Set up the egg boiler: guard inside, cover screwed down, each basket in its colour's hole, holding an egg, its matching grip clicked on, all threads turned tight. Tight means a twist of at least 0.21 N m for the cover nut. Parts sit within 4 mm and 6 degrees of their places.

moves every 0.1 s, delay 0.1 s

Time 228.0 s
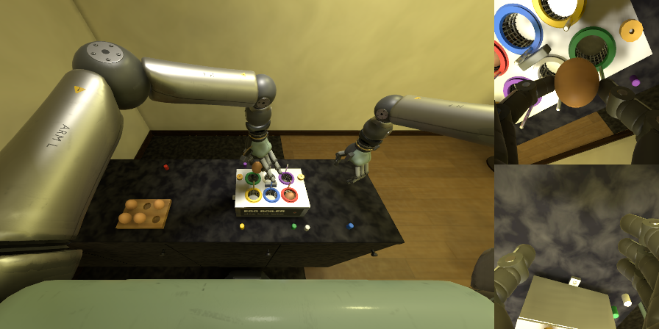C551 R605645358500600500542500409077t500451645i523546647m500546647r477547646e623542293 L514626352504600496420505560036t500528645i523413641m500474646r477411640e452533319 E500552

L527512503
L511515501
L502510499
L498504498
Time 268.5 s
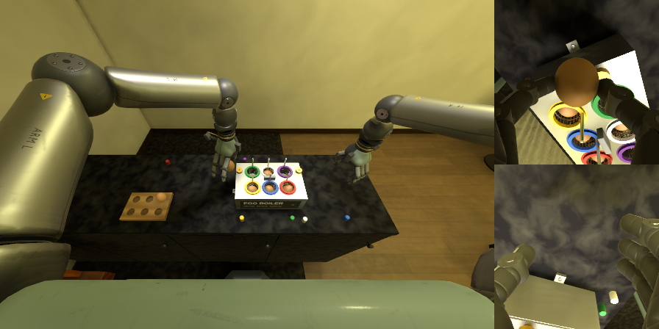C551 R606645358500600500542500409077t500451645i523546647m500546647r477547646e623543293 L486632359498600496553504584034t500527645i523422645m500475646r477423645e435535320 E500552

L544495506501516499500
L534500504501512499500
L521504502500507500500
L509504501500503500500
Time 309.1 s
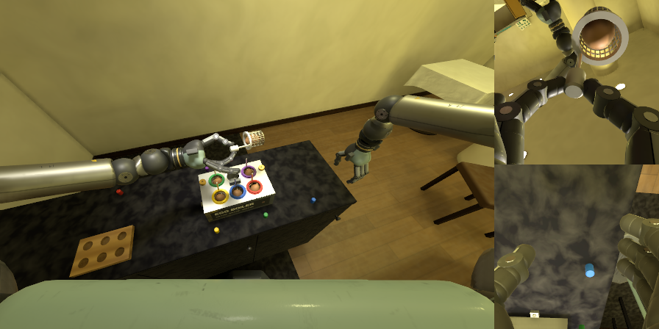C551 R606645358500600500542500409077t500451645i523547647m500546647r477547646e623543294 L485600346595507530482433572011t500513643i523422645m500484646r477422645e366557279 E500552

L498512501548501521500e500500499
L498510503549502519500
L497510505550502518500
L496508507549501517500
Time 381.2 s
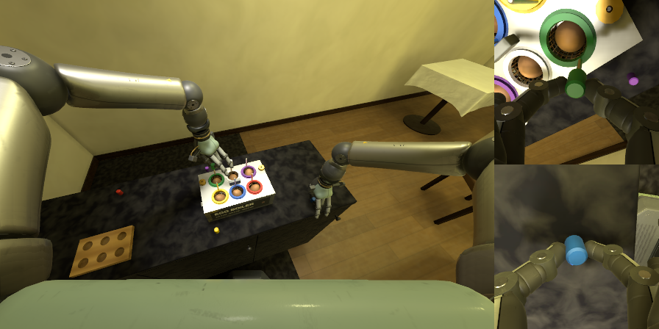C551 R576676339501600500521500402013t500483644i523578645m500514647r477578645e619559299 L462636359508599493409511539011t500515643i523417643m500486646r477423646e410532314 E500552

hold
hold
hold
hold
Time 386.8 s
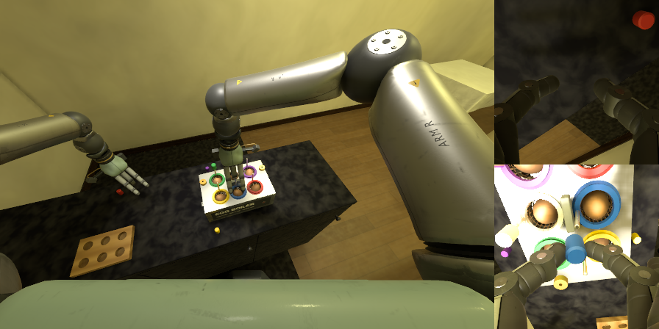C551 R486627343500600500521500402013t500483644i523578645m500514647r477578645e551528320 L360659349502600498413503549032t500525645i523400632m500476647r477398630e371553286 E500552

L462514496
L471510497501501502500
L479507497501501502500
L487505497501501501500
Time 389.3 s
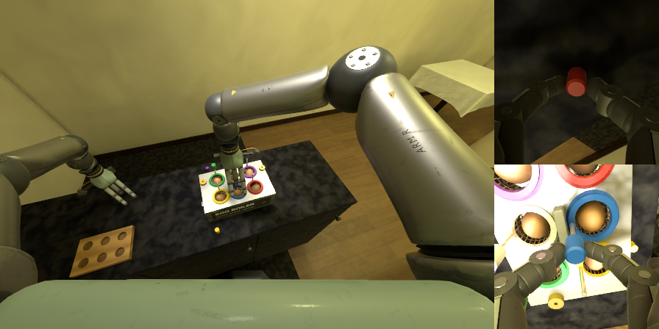C551 R487635343504600494520493402013t500482644i523578645m500513646r477578645e546533320 L342676348500600500414500552016t500517646i523401633m500484648r477398630e376566291 E500552

Lt500492496i500499499m500514493r500502502
Lt500488494i500503502m500521490r500506505
Li500505504r500508507
Lt500487495i500505504r500507506
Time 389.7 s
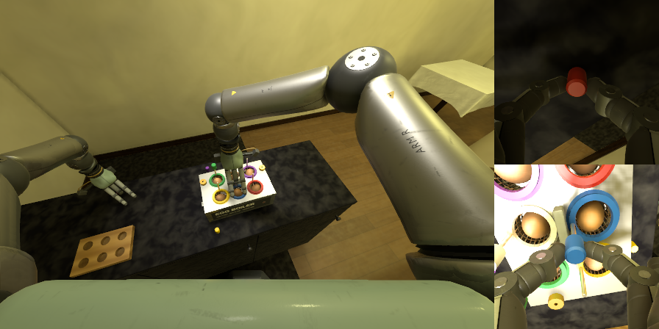C551 R487635343504600494520493402013t500482644i523578645m500513646r477578645e547533320 L342676348500600500414500552013t500516645i523405636m500485646r477402633e377566291 E500552

Li500503502r500507505
Rt500513495i500501500m500480491r500501499 Li500502501
R501503499t500523489i500503499m500466480r500503498 Li500502501r500504502
R501506499t500532482i500502499m500455466 Li500503502r500504503
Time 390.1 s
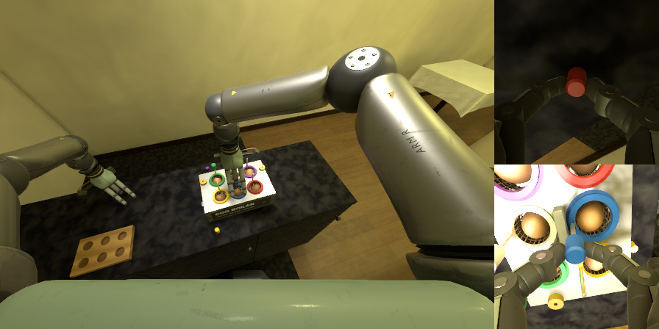C551 R487635343504600494520493402013t500482644i523579645m500513646r477578645e546534320 L342676348500600500414500552013t500516645i523410639m500485646r477410639e377566291 E500552

R501508499t500532481i500500499m500455465r500501500 Li500505503r500505503
R501508500t500532481i500499500m500454465r500499501
R501510500t500531482i500499501 Lr500501501
R501512499i500499501r500498501 Li500502501r500502501
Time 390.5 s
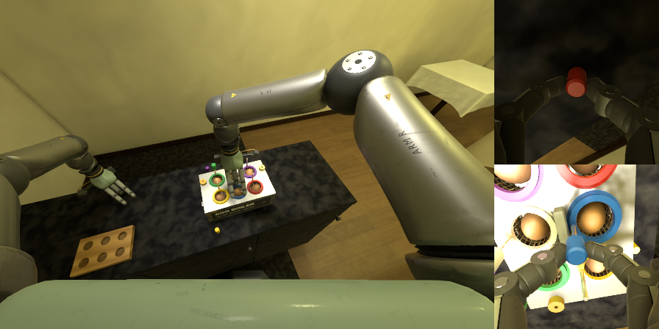C551 R487637343504600494520493402011t500484643i523579644m500513646r477579645e546535321 L342676348500600500414500552013t500516645i523415642m500485646r477415642e377567292 E500552

R501515500
R501516500 Li500502501r500500499
R502516499 Li500502501r500501500
Li500502501r500502501
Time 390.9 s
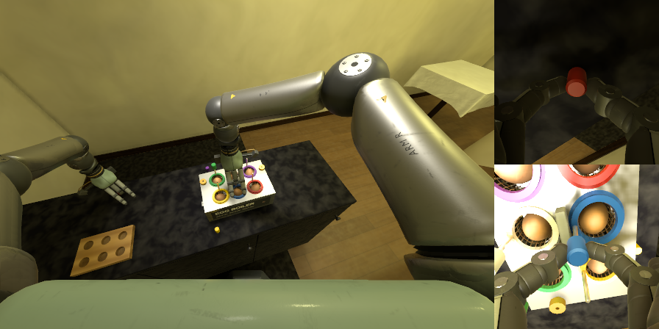C551 R486637345504600494520493402011t500486642i523578645m500514645r477578645e545536322 L342676349500600500414500552013t500516645i523417643m500485646r477416643e377567293 E500552

R502510497 Li500502501r500505502
R502502496
R502500497
Li500502500r500502501
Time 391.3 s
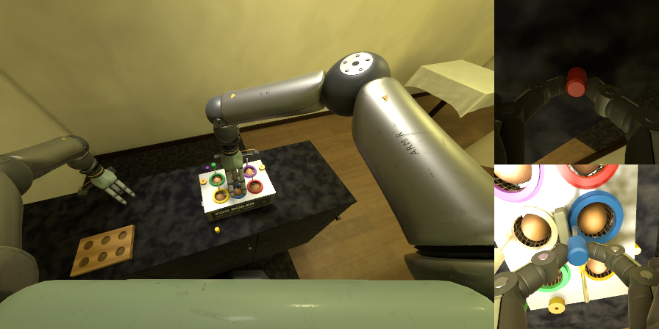C551 R487637343504600494520493402011t500485643i523578645m500514645r477578645e546535321 L342676349500600500414500552013t500516645i523418644m500485646r477421644e377567292 E500552

R501500497500500500500
Li500502501
hold
hold
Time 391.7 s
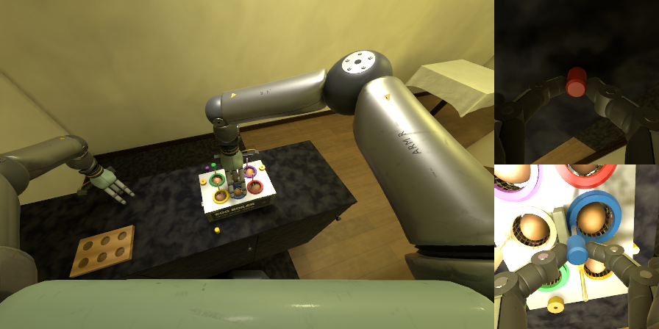C551 R487636343505600493520493402011t500485643i523578645m500514645r477578645e546535320 L342676348500600500414500552013t500516645i523420644m500485646r477422645e377566291 E500552

R501500500497501499500
R501499500494502498500
R504497500494501502500
R507496500496500508500
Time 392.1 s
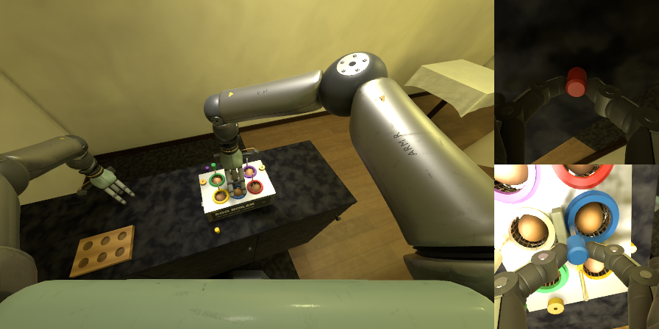C551 R487636343506599488519487403011t500485643i523578645m500514646r477578645e545536320 L342676348500600500414500552013t500516645i523421645m500485646r477422645e377566291 E500552

R511496501497500511500
R513497501498500512500
R511498500498500511500
R508500500497500509500
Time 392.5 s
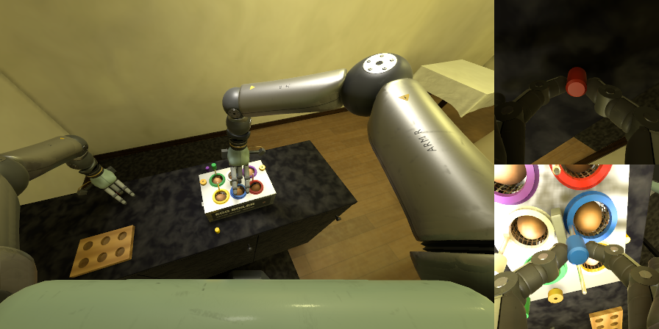C551 R491634344490598484521486403011t500485643i523578645m500514646r477578645e561537322 L342676348500600500414500552013t500516645i523421645m500485646r477422645e376566291 E500552

R504501500498500506500
hold
hold
R500500498500500499500
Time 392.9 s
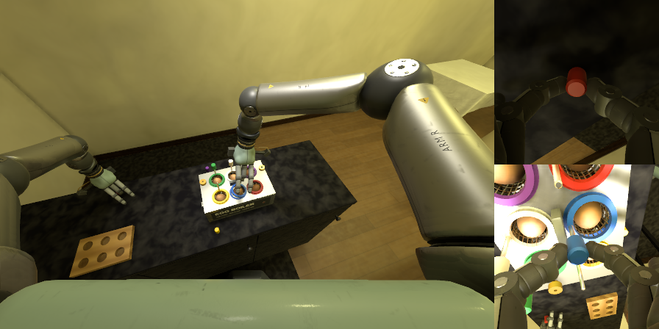C551 R492634344483597481522485404011t500485643i523578645m500514646r477578645e565538322 L342676348500600500414500552013t500516645i523421645m500485646r477422645e377566291 E500552

R498500498501500495500
R494501497502500491500
R491502496503500489500
R490503497503500489500
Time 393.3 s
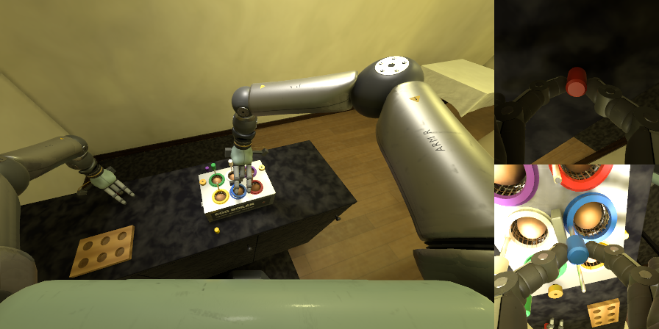C551 R489635344492598483521485403011t500485643i523578645m500514646r477578645e554536322 L342676348500600500414500552013t500516645i523421645m500485646r477422645e376566291 E500552

R493504497502500491500
R496504497502500493500
R499503498501500495500
R500503498501500497500
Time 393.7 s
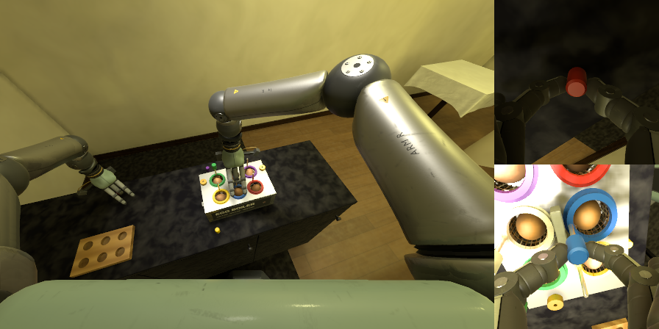C551 R487636343505599487519486403011t500485643i523578645m500514646r477578645e544536320 L342676348500600500414500552013t500516645i523421645m500485646r477422645e377566291 E500552

hold
R500502498
hold
hold
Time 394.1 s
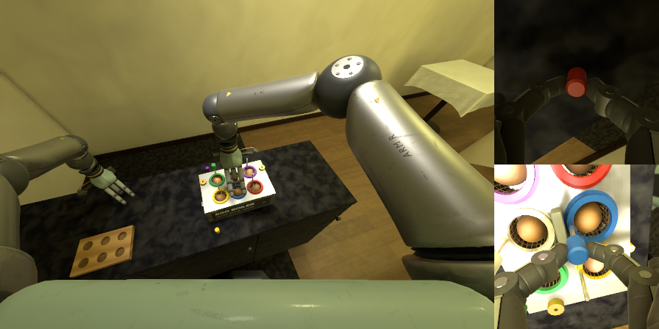C551 R486637343506599487518486403011t500485643i523578645m500514646r477578645e542536320 L342676348500600500414500552013t500516645i523421645m500485646r477422645e376566291 E500552

R501500498
R502498498
R503496499
R503493499
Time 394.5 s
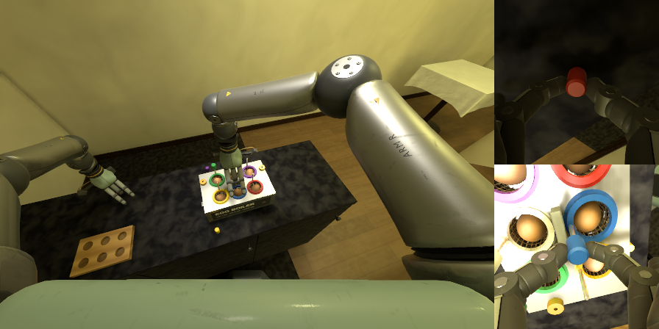C551 R487636343507599487519486403011t500485643i523578645m500514646r477578645e543536320 L342676348500600500414500552013t500516645i523421645m500485646r477422645e377566291 E500552

R502489498e496489497
R501485498
R501483499e495483495
R501485499e494484495
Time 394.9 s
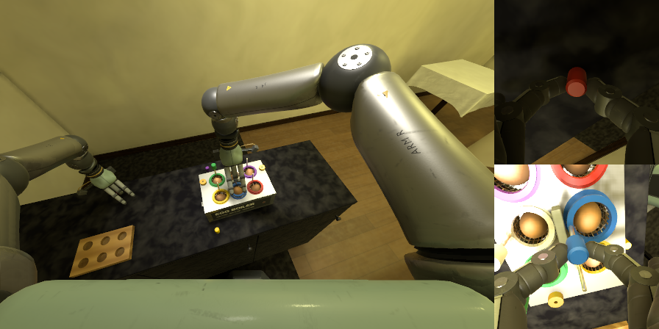C551 R487630343506599487519486403011t500485643i523578645m500514646r477578645e543530319 L342676348500600500414500552013t500516645i523421645m500485646r477422645e376566291 E500552

R501492499e495490496
hold
hold
hold
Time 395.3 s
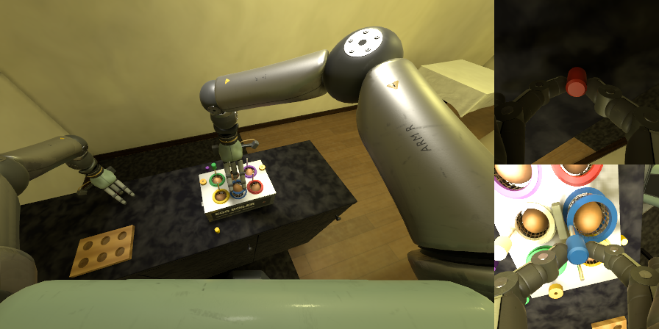C551 R487627343506599487519486403011t500485643i523578645m500514646r477578645e543527318 L342676348500600500414500552013t500516645i523421645m500485646r477422645e377566291 E500552

hold
R501498498
R501496498
R501495499500501500500
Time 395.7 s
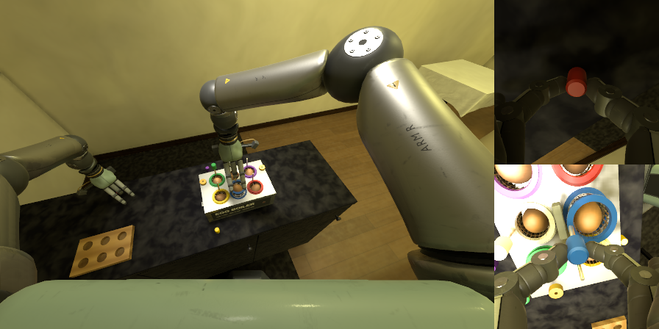C551 R487626343506599487519486403011t500485643i523578645m500514646r477578645e543527318 L342676348500600500414500552013t500516645i523421645m500485646r477422645e377566291 E500552

R502495499
R502495499
R501496498
R501498498
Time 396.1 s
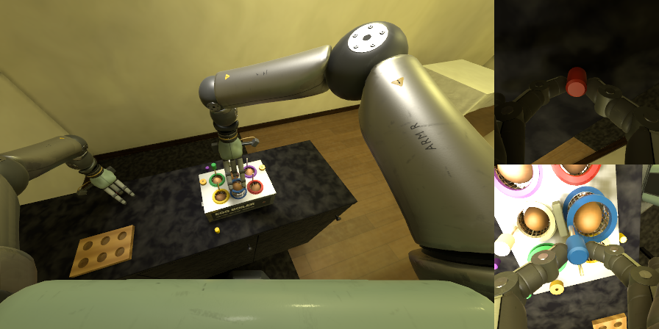C551 R487624343506599487518486403011t500485643i523578645m500514646r477578645e543525317 L342676348500600500414500552013t500516645i523421645m500485646r477422645e377566291 E500552

hold
hold
hold
R502496498500499501500
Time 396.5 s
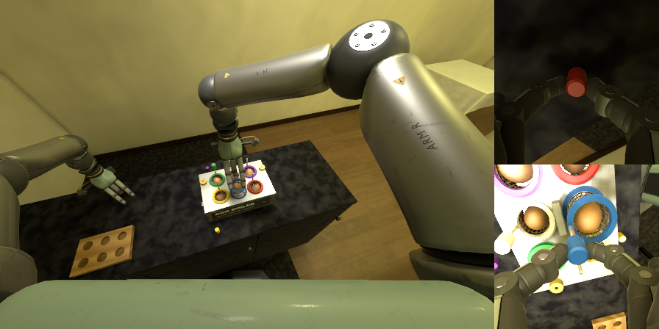C551 R487624343506599487518486403011t500485643i523578645m500514646r477578645e543525317 L342676348500600500414500552013t500516645i523421645m500485646r477422645e377566291 E500552

R501490498500498501500
R500483498500496500500
R500479498500494500500
R499477498500494500500
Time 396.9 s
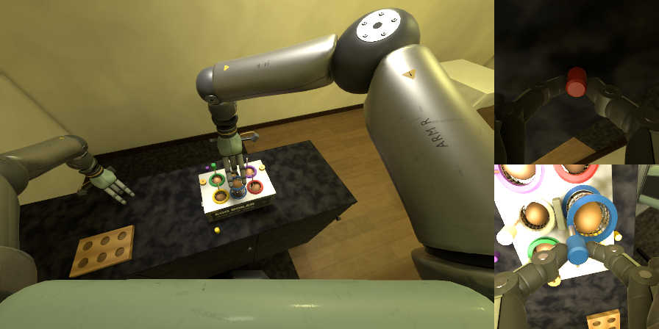C551 R486617343506599488524486404011t500485643i523578645m500514646r477578645e543521316 L342676348500600500414500552013t500516645i523421645m500485646r477422645e376566291 E500552

R499476498500494500500e490478489
R500476498500493500500e489475487
R501476497500493500500e490479488
R500477497499493500500
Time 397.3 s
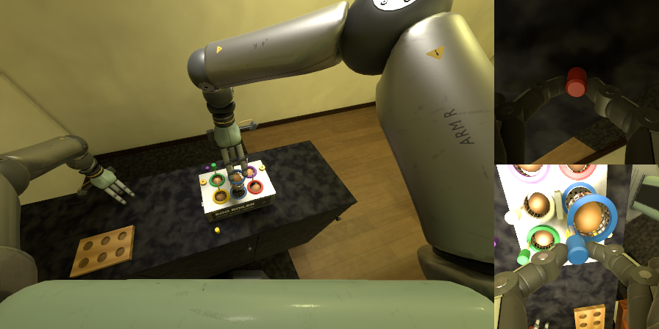C551 R486607343508599488533486407011t500485643i523578645m500514646r477578645e542512311 L342676348500600500414500552013t500516645i523421645m500485646r477422645e377567291 E500552

R500478498500494502500
R504485502504496511500
R508493505508498522500
R512495506510500527500e587516510
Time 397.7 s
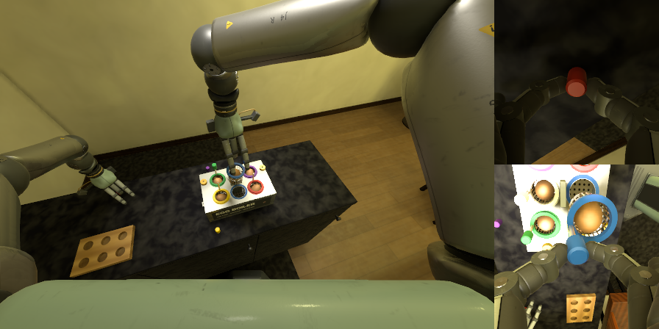C551 R487599344492599495541499409011t500485643i523578645m500514646r477578645e559508312 L343677348500600500414501552013t500516645i523421645m500485646r477422645e378566291 E500552

R512495506510501528500e581523503
R510495506510500528500
R508495504510500528500
R507496504509500527500
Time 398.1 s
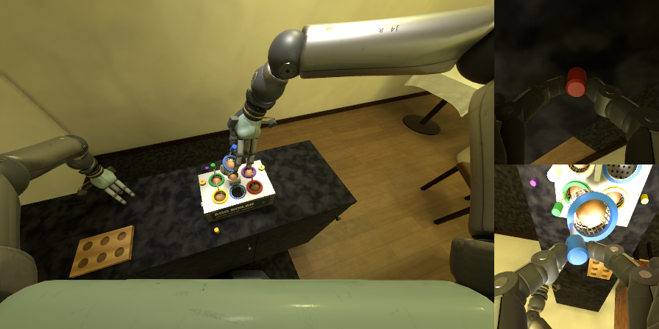C551 R489597347452587509535529411011t500485643i523578645m500514646r477578645e591520310 L342676348500600500414500552013t500516645i523421645m500485646r477422645e376567291 E500552

R509497505509500527500
R511498505510499528500
R512499504510499528500
R511499502509500527500e535542476
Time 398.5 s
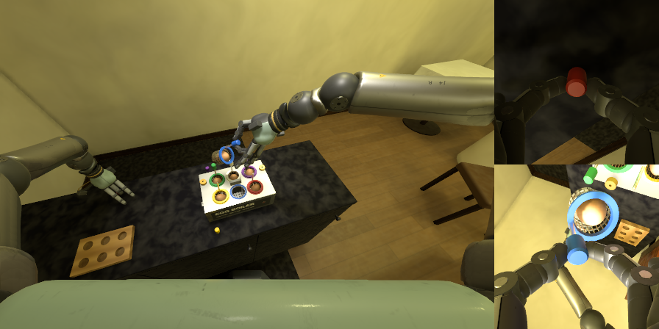C551 R492595351421558520518553417011t500485643i523578645m500514646r477578645e616540301 L342676348500600500414500552013t500516645i523421645m500485646r477422645e376567291 E500552

R509500500508500525500
R505500500505500514500
R500500499501500501500
R494500498496500488500
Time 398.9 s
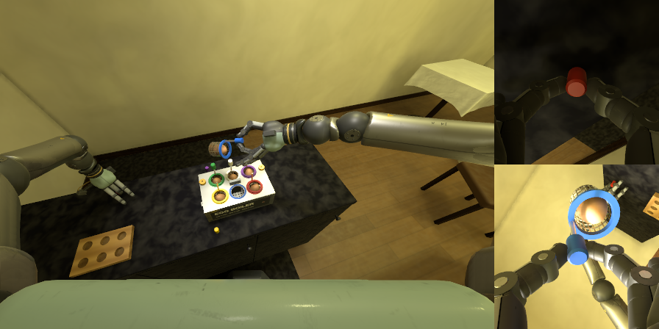C551 R494594351411540524506561421011t500485643i523578645m500514646r477578645e622549296 L341676348500600500414500552013t500516645i523421645m500485646r477422645e376566291 E500552

R492501496492500479500
R491501495490500474500
R491503494490500473500i500499500m500452464
R492503493491500472500e444451524
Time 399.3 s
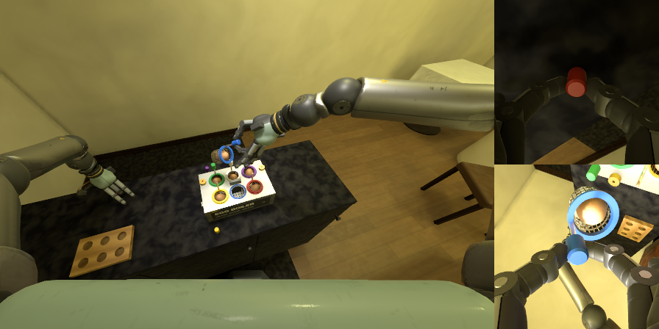C551 R491595349431571515526544414011t500485643i523578645m500514646r477578645e608532306 L342676348500600500414500552013t500516645i523421645m500485646r477422645e376566291 E500552

R492503492491500472500e437453520
R492503492490501472500e430459516
R493504492491501474500
R496502495495500484500
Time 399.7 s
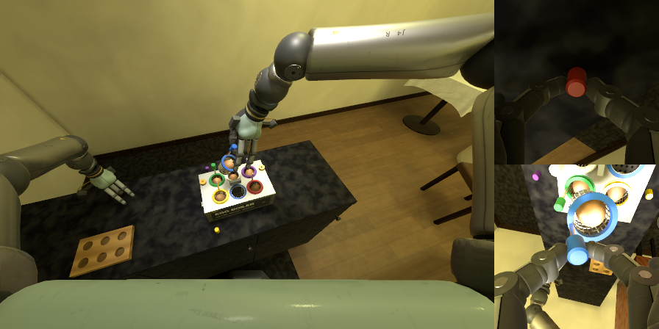C551 R488597346466594504538518409011t500485643i523577645m500514646r477578645e580515312 L342676348500600500414500552013t500516645i523421645m500485646r477422645e376566291 E500552

R500501497498500495500
hold
hold
hold
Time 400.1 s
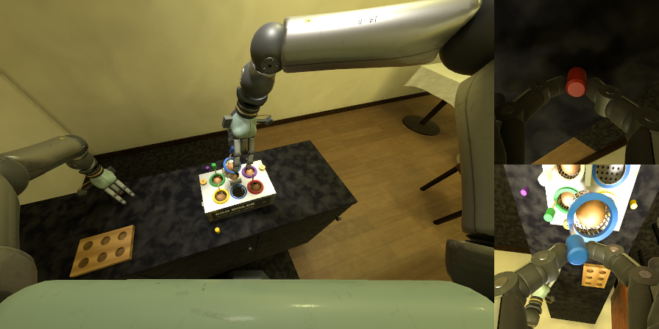C551 R488598346470596502539514409011t500485643i523577645m500514646r477578645e576514313 L342676348500600500414500552013t500516645i523421645m500485646r477422645e376566291 E500552

hold
R498501499
R498501499
hold
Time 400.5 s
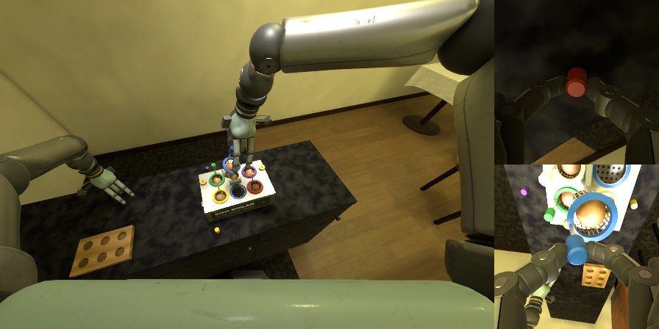C551 R487598346471596502539514409011t500485643i523577645m500514646r477578645e576514313 L342676348500600500414500552013t500516645i523421645m500485646r477422645e377566291 E500552

hold
hold
hold
hold
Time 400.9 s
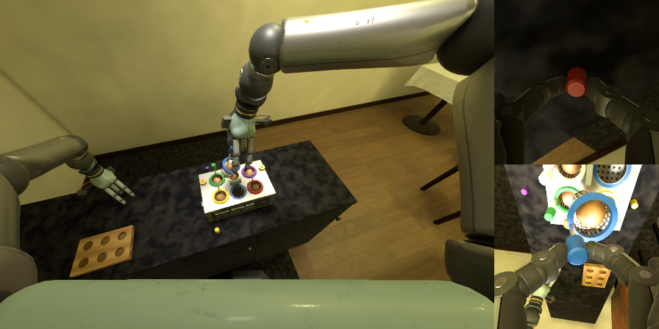C551 R487598346470595502539514409011t500485643i523577645m500514646r477578645e575514313 L342676348500600500414500552013t500516645i523421645m500485646r477422645e376566291 E500552

R498501496497500493500
R496503495493500485500
R495504495493500484500
R496504495495501486500
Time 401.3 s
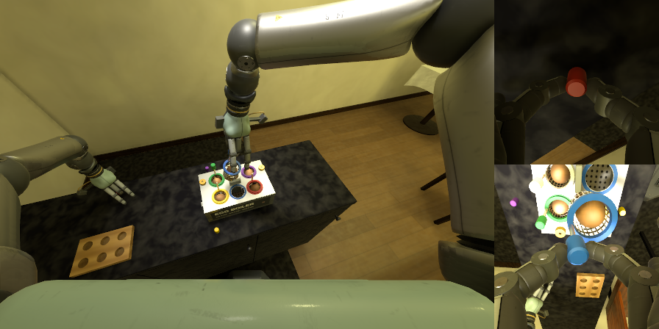C551 R485599345486599495540501409011t500485643i523577645m500514646r477578645e561511313 L342676348500600500414500552013t500516645i523421645m500485646r477422645e376567291 E500552

R499502495496501488500
R501501495496500490500
R502502496497500492500
R501502497498500494500
